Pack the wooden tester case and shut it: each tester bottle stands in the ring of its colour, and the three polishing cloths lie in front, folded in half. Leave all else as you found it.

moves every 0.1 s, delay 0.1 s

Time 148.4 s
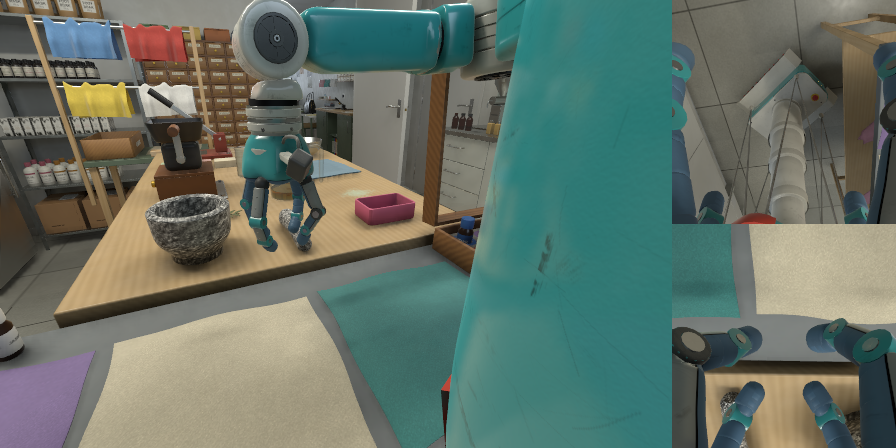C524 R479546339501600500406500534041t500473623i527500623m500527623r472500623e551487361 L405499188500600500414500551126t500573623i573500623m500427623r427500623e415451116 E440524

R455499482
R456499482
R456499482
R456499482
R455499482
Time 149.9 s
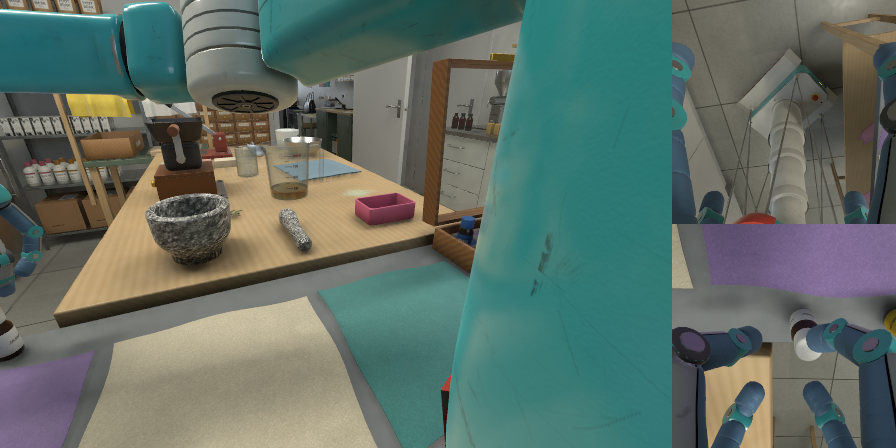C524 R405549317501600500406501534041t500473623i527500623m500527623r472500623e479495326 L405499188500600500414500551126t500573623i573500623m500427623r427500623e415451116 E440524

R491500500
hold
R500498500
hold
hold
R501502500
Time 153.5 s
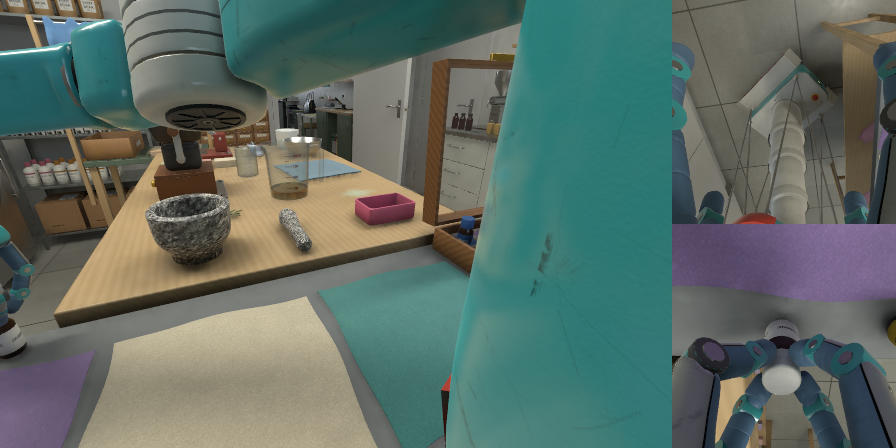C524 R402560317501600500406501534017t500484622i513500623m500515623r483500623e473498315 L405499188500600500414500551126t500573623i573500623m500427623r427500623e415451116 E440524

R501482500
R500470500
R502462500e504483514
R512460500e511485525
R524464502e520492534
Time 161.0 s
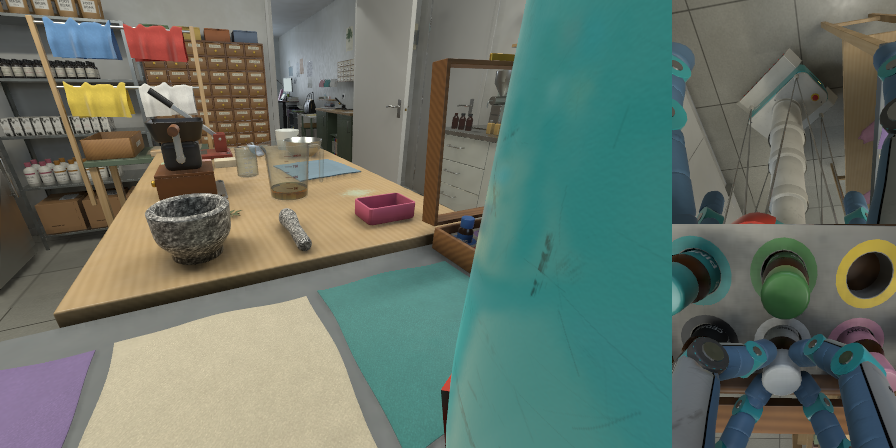C524 R598558394500600501406500534017t500485622i513500623m500515622r483500622e586454344 L405498188500600500414500551126t500573623i573500623m500427623r427500623e415451116 E440524

Rt500502499i497500499m500497499r503500499
Rt500499500i501500500m500501500r499500500
Rt500498500i502500500m500502500r498500500
Rt500497500i503500500m500503500r497500500
Rt500496500i505500500m500505500r496500500
Rt500491500i512500500m500510500r490500500
hold
Rr495500500
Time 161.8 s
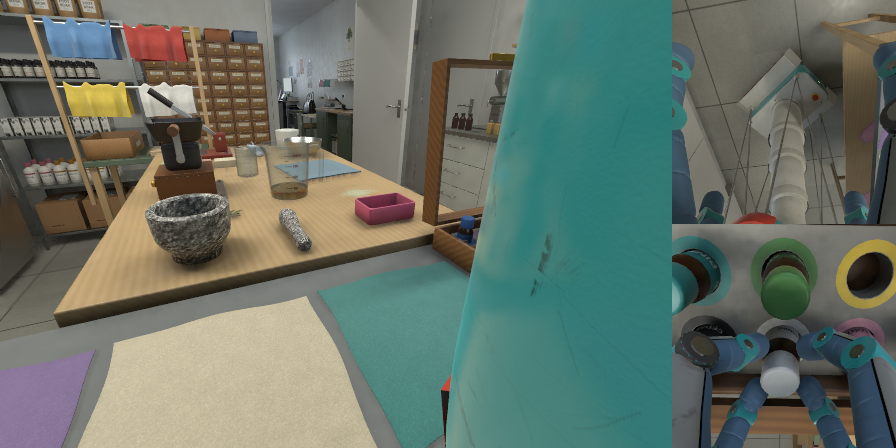C524 R598558394500600500406500534033t500476623i522500623m500523623r475500623e586453344 L405498188500600500414500551126t500573623i573500623m500427623r427500623e415451116 E440524

hold
Rr500500501
Rt500499501
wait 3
R500492500
R499483499
R497472498
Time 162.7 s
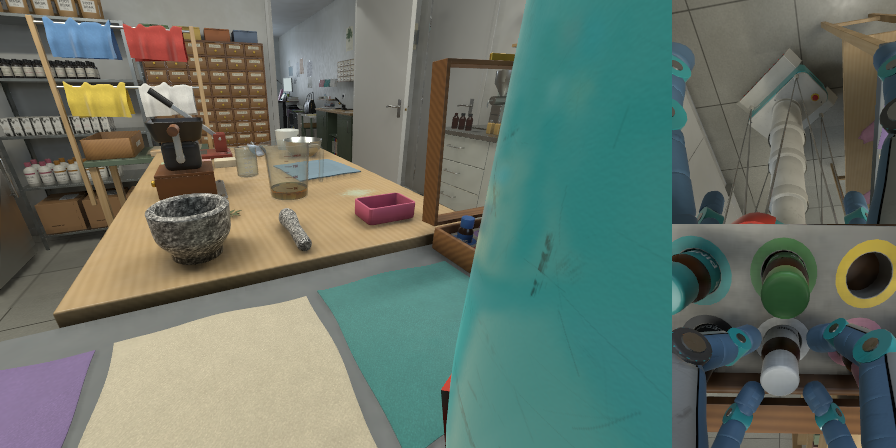C524 R598557394500600500406500534042t500472624i528500623m500527623r472500623e586453343 L405498188500600500414500551126t500573623i573500623m500427623r427500623e415451116 E440524

R492467495
R478475487
R465488480
R458495477499500501500
R457498476
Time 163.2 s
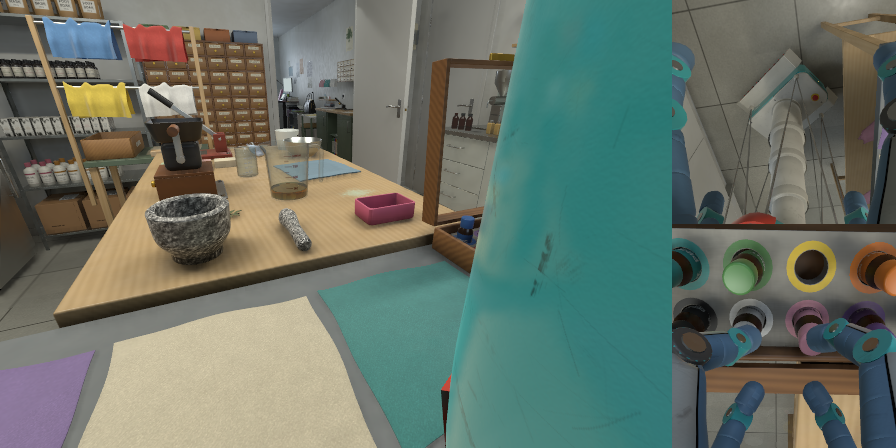C524 R589545389501600501406501534042t500472624i528500623m500527623r472500623e589443335 L405498188500600500414500551126t500573623i573500623m500427623r427500623e415451116 E440524

R458499475
R458499475
R458499475
R458499476
R457499477
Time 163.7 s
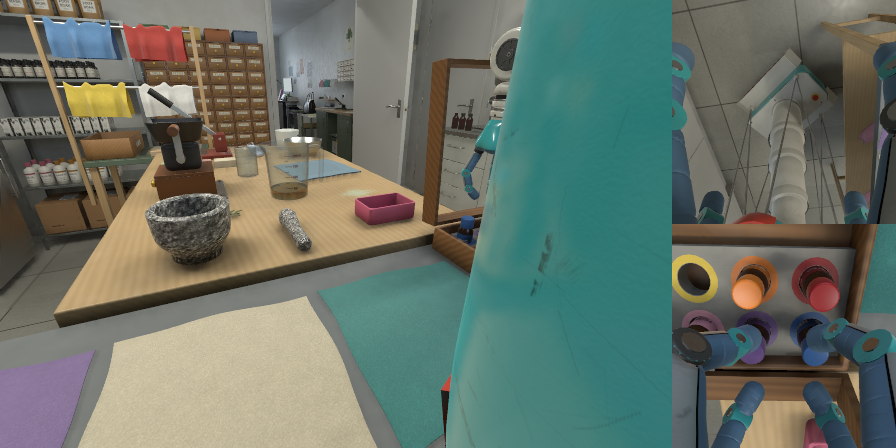C524 R566545376501600500406501534042t500472624i528500623m500527623r472500623e586437333 L405498188500600500414500551126t500573623i573500623m500427623r427500623e415451116 E440524

R456499478
R456499480
R456498482
R455498483499500501500
R455499484
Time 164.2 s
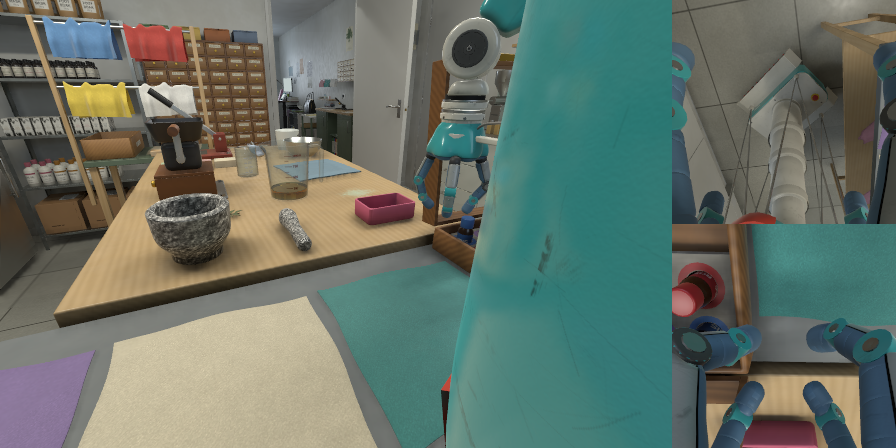C524 R542545365501600501406501534042t500472624i528500623m500527623r472500623e583438337 L405498188500600500414500551126t500573623i573500623m500427623r427500623e415451116 E440524

R455499484
R455498484500500500500
R455498483
R455498483
R455498484
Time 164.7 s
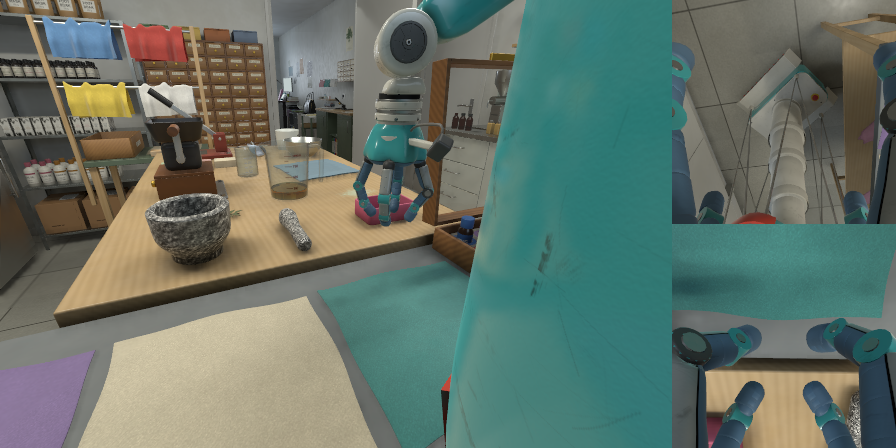C524 R517544356501600500406500534042t500472624i528500623m500527623r472500623e578454348 L405498188500600500414500551126t500573623i573500623m500427623r427500623e415451116 E440524

R455498484
R455499484
R455499484
R455498484
R455498483
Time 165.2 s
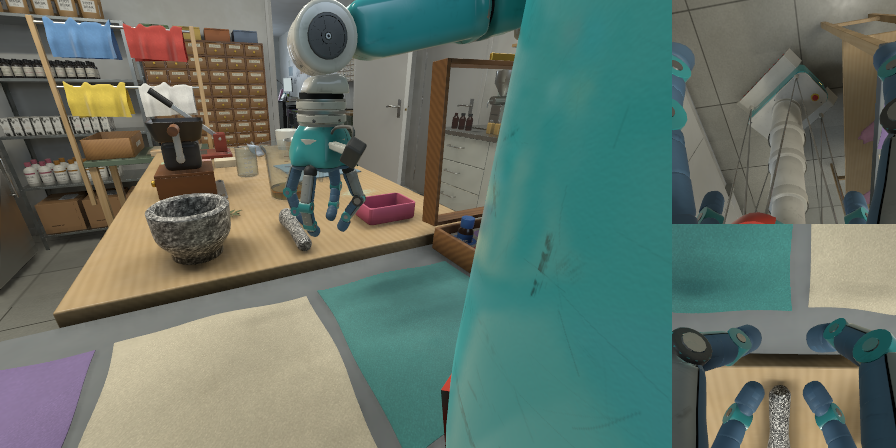C524 R492544347500600500406500535042t500472624i528500623m500527623r472500623e562478359 L405498188500600500414500551126t500573623i573500623m500427623r427500623e415451116 E440524

R455498483
R455499483e450518500
R458499485
R462498486
R472498489
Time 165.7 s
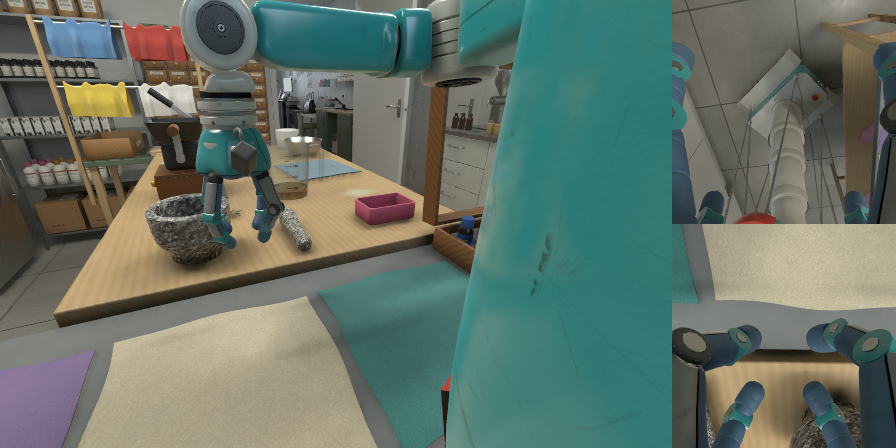C524 R467544338501600500406501535042t500472624i528500623m500527623r472500623e536490360 L405498188500600500414500551126t500573623i573500623m500427623r427500623e415451116 E440524

R482498493
R492499497
R498499499
hold
hold
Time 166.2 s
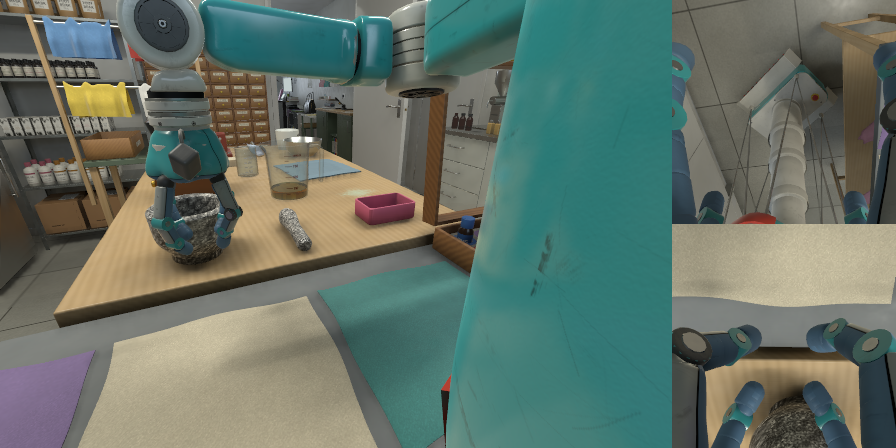C524 R458544334500600500406500535042t500472624i528500623m500527623r472500623e526493359 L405498188500600500414500551126t500573623i573500623m500427623r427500623e415451116 E440524

hold
hold
hold
R502499500
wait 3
B500500504
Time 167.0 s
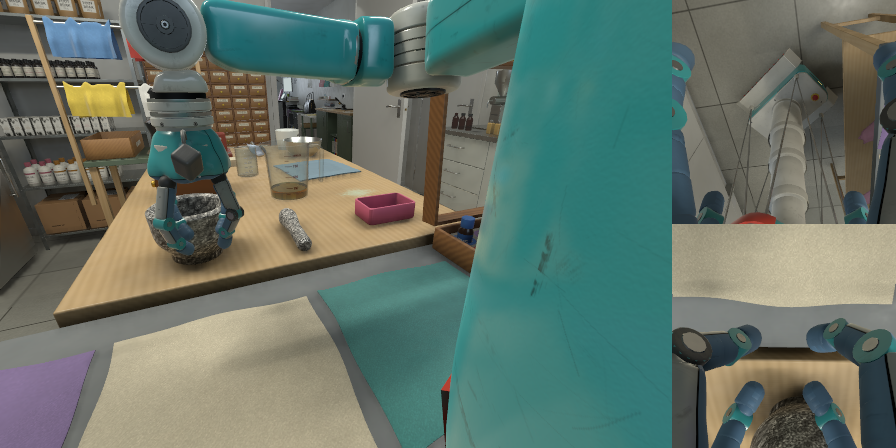C524 R458544334500600500406500535042t500472624i528500623m500527623r472500623e527493359 L405498188500600500414500551126t500573623i573500623m500427623r427500623e415451116 E440524

B500500517
B500500535
R500498498 B500501551
L501499498 B500502559
R498499500 B500504563
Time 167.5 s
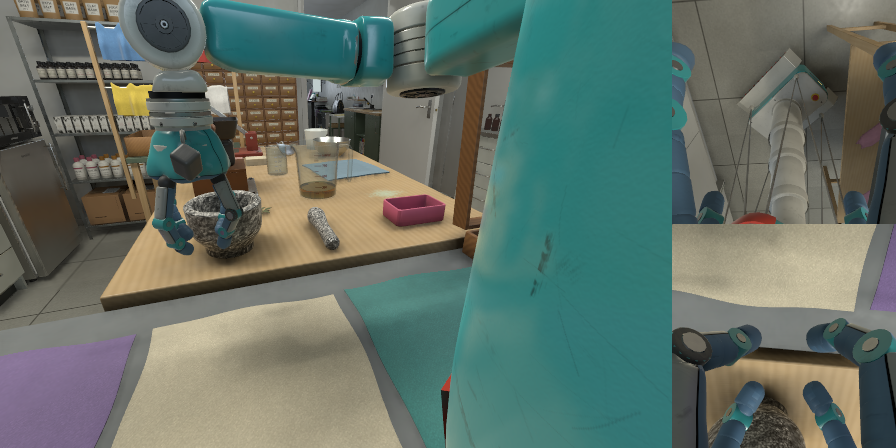C524 R458544334500600500406500535042t500472624i528500623m500527623r472500623e526493359 L405498188500600500414500551126t500573623i573500623m500427623r427500623e415451116 E440524

R499499500500499500500 B500505562
B500507553
R501499500500500500500 B500509539
L499499500 B500511521
hold
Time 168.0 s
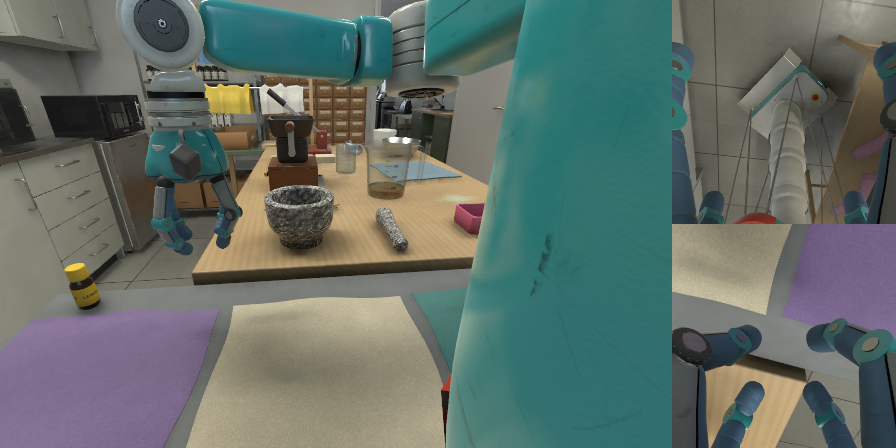C524 R458544334500600500406500534042t500472624i528500623m500527623r472500623e527493358 L406498188500600500414500551126t500573623i573500623m500427623r427500623e415451116 E440524

R502499500 L501498501
hold
hold
hold
R494499501500501500500 B500500500
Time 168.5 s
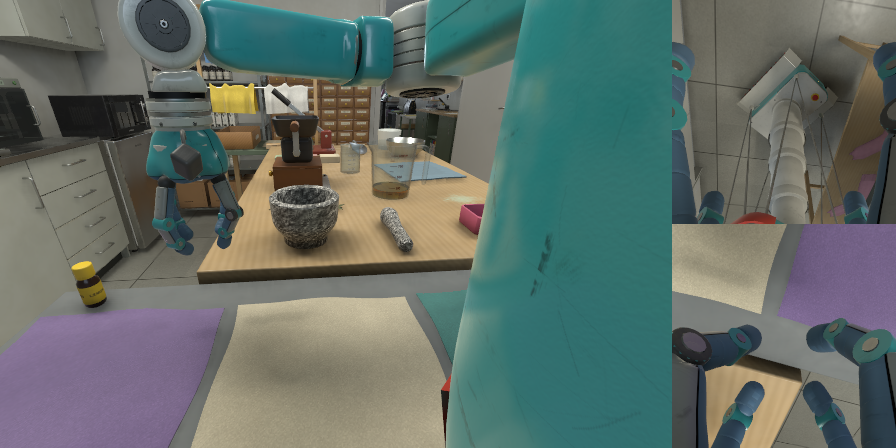C524 R458544334500600500406500534042t500472624i528500623m500527623r472500623e526493359 L405498188500600500414500551126t500573623i573500623m500427623r427500623e415451116 E440524

R487499502500502500500
R477501503500504500500
R470501505500506500500
R464501505500507500500
R461501506501507500500
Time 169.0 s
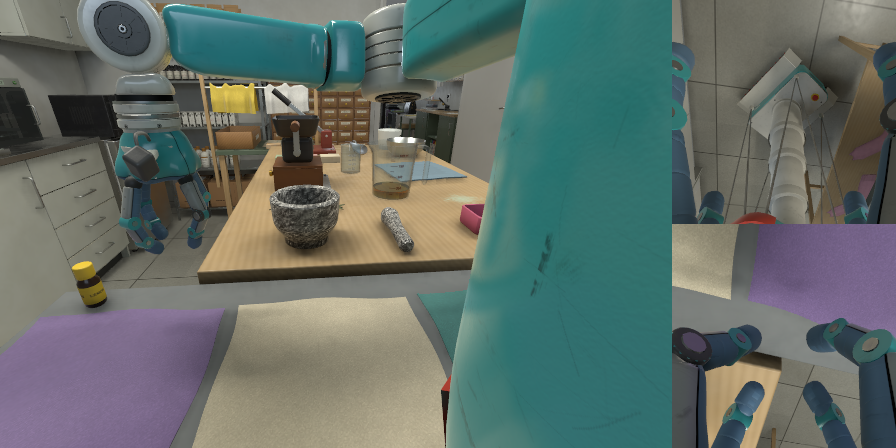C524 R447544336501600500409501541042t500472624i528500623m500527623r472500623e518494356 L405498188500600500414500551126t500573623i573500623m500427623r427500623e415451116 E440524

R459501506501507501500
R459501506500508501500
R460502506500508501500
R460503506501507501500
R463505504501507501500
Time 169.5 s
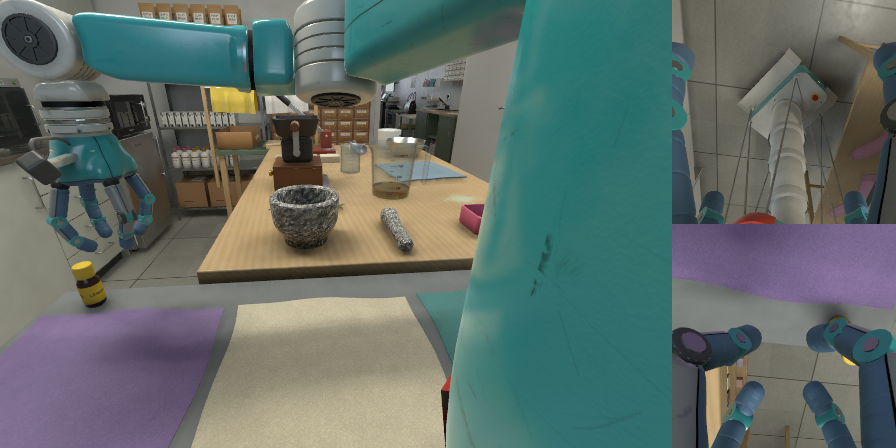C524 R422546339500600500416500554042t500472624i528500623m500527623r472500623e495494343 L405498188500600500414500551126t500573623i573500623m500427623r427500623e415451116 E440524

R466507502500507500500
R475506501500505500500
R485504500501503501500
R494501501
R499499501
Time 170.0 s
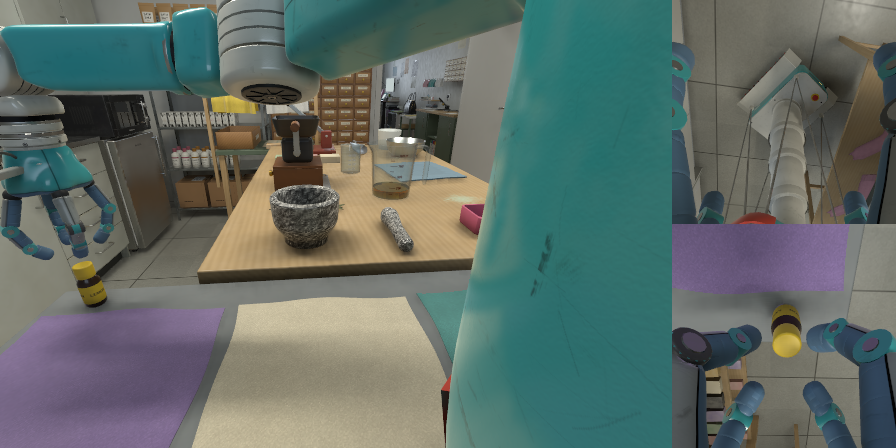C524 R411550340500600500421500561042t500472624i528500623m500527623r472500623e484493333 L405498188500600500414500551126t500573623i573500623m500427623r427500623e415451116 E440524

hold
hold
R500502500
R500505501
R500510501
R500514501
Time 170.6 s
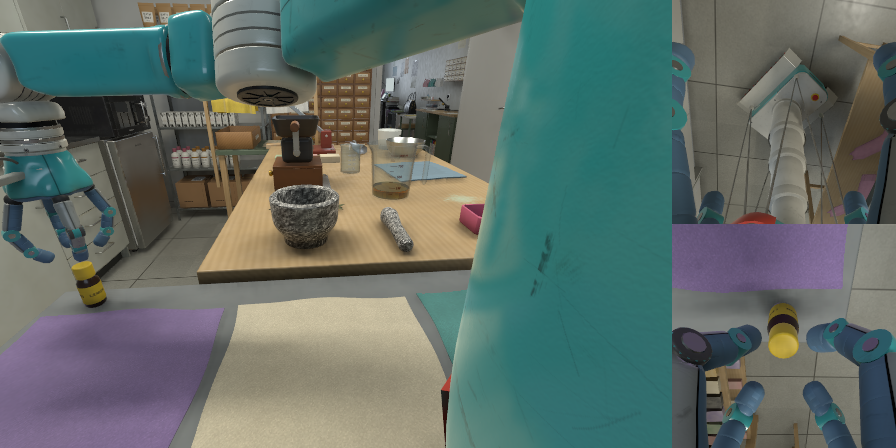C524 R410552340500600500421500561042t500472624i528500623m500527623r472500623e482494331 L405498188500600500414500551126t500573623i573500623m500427623r427500623e415451116 E440524

R500516501
R501515500
R501512499
R501507500
R501502500
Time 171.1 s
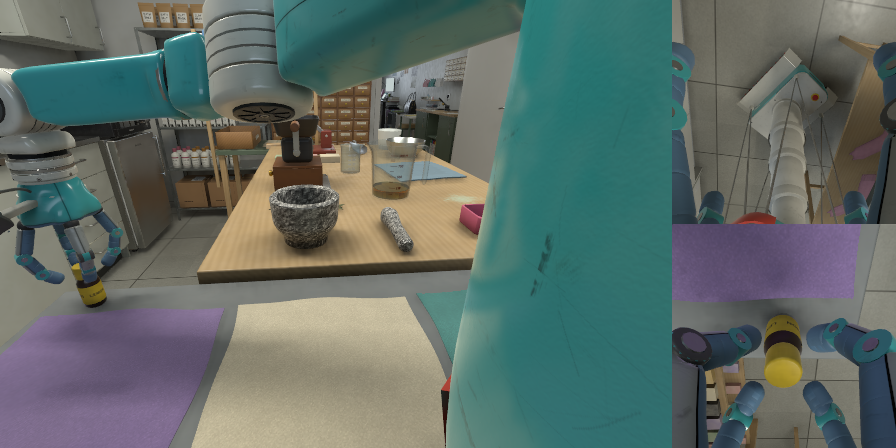C524 R410560341500600500421500561042t500472624i528500623m500527623r472500623e482497329 L405498188500600500414500551126t500573623i573500623m500427623r427500623e415451116 E440524

hold
Rt500505500i495500500m500496501r505500500
Rt500506500r506500500
Rt500506500i494500500m500495500r506500500
Rt500506500i494500500m500494500r506500500
Rt500506500i494500500m500494500r506500500
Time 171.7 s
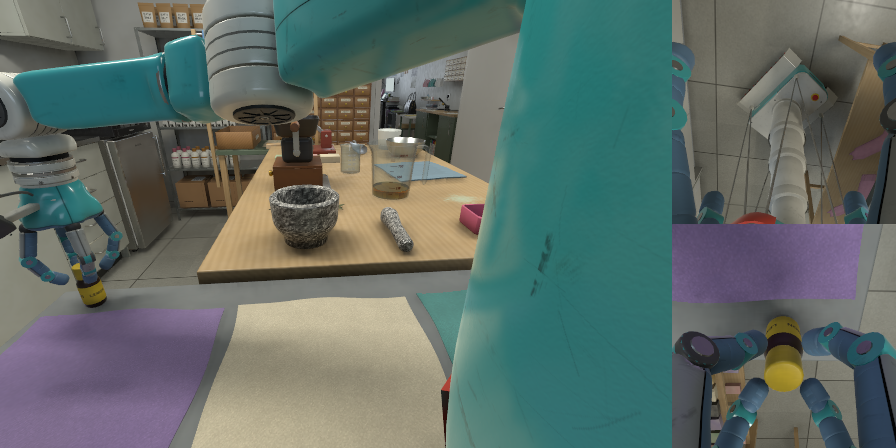C524 R410560341500600500421500561033t500478624i523500623m500524624r477500624e482498329 L405498188500600500414500551126t500573623i573500623m500427623r427500623e415451116 E440524

Rt500506500i494500500m500494500r506500500
Rt500506500i494500500m500494500r506500500
Rt500506499i494500499m500494499r506500499
Rt500501499i499500499m500498499r507500499
Rt500506497i492500496m500491496r508500496
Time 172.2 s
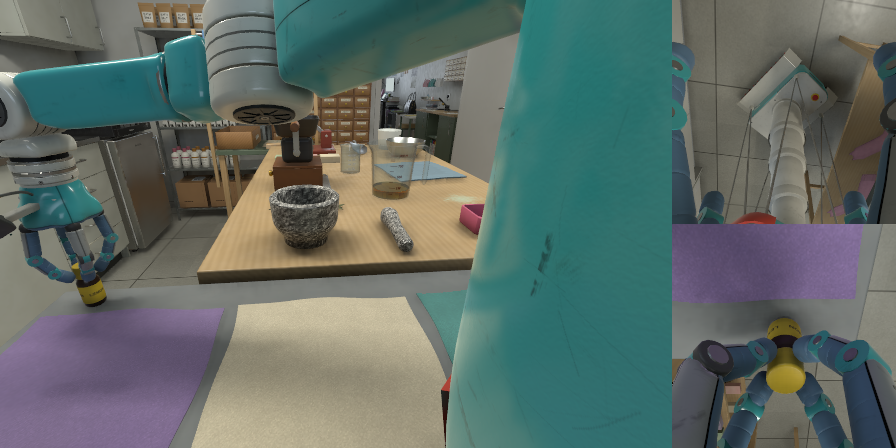C524 R410560341500600500421500561020t500485624i517500624m500518624r484500624e482498329 L405498188500600500414500551126t500573623i573500623m500427623r427500623e415451116 E440524

Rt500511494i484500492m500484492r515500492
Ri484500492m500484492
hold
hold
R500491500
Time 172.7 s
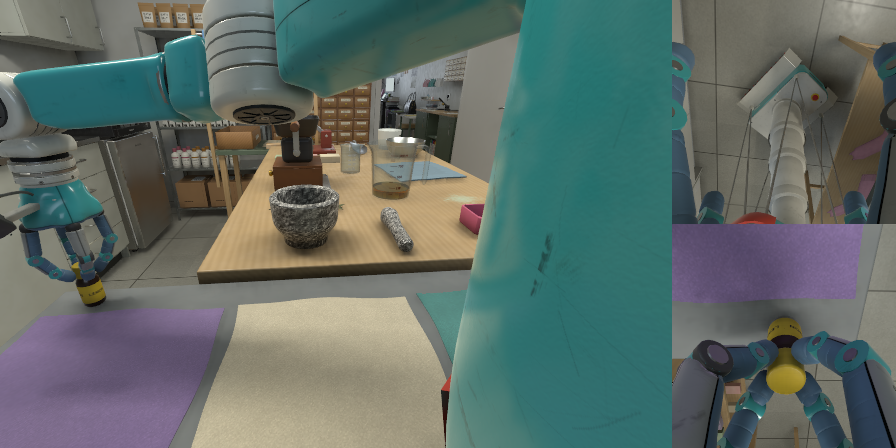C524 R410560341500600500421500561017t500486623i516500623m500516623r485500623e482498329 L405498188500600500414500551126t500573623i573500623m500427623r427500623e415451116 E440524

R501483500
R502471499
R506465499e507485515
R520468497e520490527
R535476495e534498535
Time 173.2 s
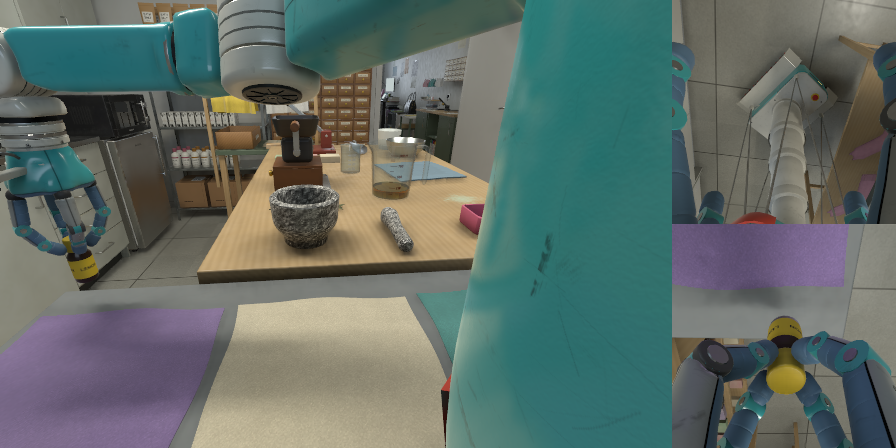C524 R412548341500600501421499561017t500486623i516500623m500516623r485500623e484493333 L405498188500600500414500551126t500573623i573500623m500427623r427500623e415451116 E440524

R545485494499500500500t500511495i484500492m500484492r515500492e541503535
R548491494t500512494i482500491m501482491r517500491e543503531
R548493493t500514493i481500489m501480489r519500489
R548493493t500514492i480500488m501479488
R548493493i480500489r519500488
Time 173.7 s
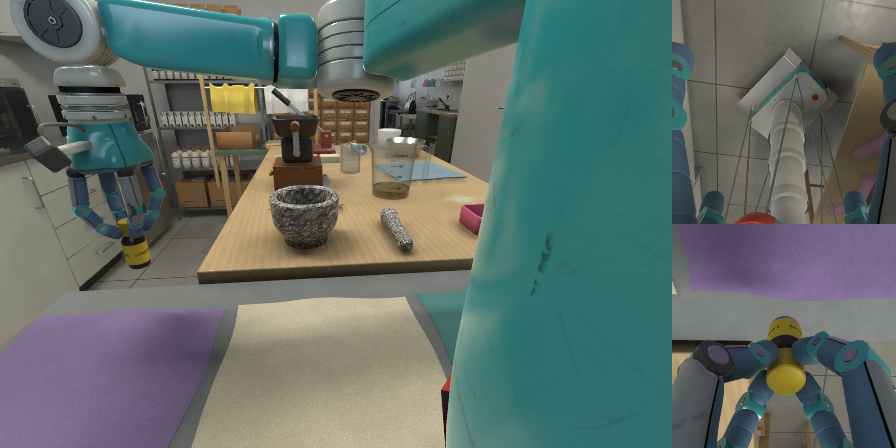C524 R438542338499600501421499561017t500486623i516500623m500516623r485500623e510494353 L405498188500600500414500551126t500573623i573500623m500427623r427500623e415451116 E440524

R548494493499500499500
R548494493
R547494493
R544493493
R540494494
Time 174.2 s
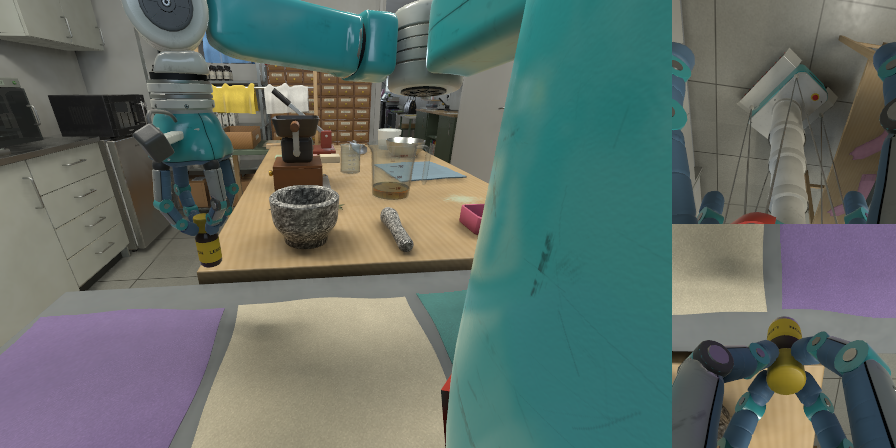C524 R461539335500600500421500561017t500486623i516500623m500516623r485500623e527492359 L405498188500600500414500551126t500573623i573500623m500427623r427500623e415451116 E440524

R530496496
R520497497
R510498498
hold
hold
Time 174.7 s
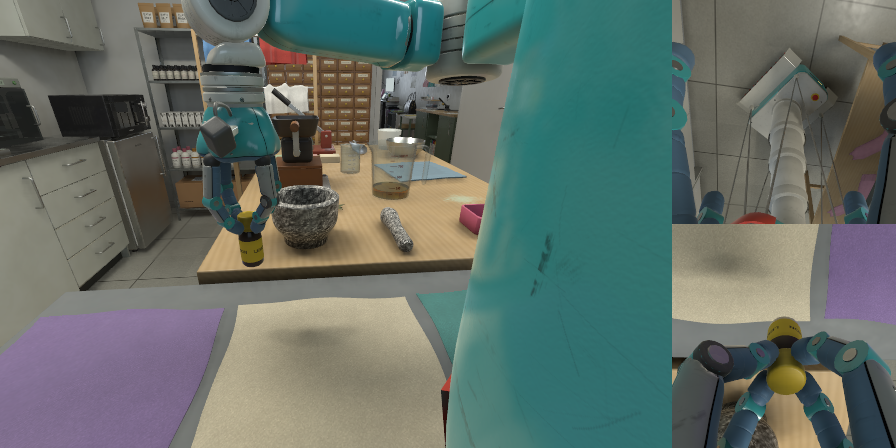C524 R473538333500600500421500561017t500486623i516500623m500516623r485500623e540489361 L405498188500600500414500551126t500573623i573500623m500427623r427500623e415451116 E440524

R500498500
hold
R500498500
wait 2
B500500499
B500500492
B500500479
L501499500 B500500463
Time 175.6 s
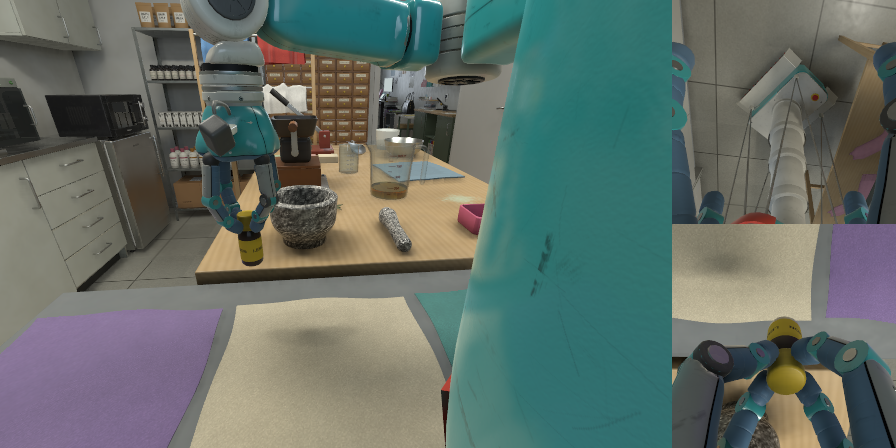C524 R473538333500600500421500561017t500486623i516500623m500516623r485500623e539489361 L405498188500600500414500551126t500573623i573500623m500427623r427500623e416451115 E440524

R502498500m501479488r519500489 B500499449
R501499501m501479488 L500499501 B500497440
Rm501479488 B500496432
R501499500m501479488 L500499501 B500495427
Rm501479488 B501493428
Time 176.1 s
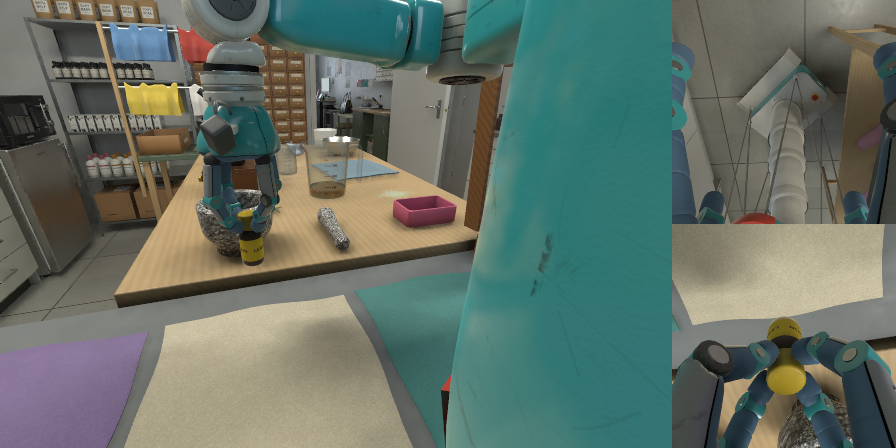C524 R473538333500600500421500561017t500486623i516500623m500516623r485500623e540489361 L405498188500600500414500551126t500573623i573500623m500427623r427500623e415451116 E440524

Rm501479488 B501490433
Rm502479488 B500489441
Rm502479488 B499487452
R500498499m502479488 B499485463
Rm502479488 B499484478
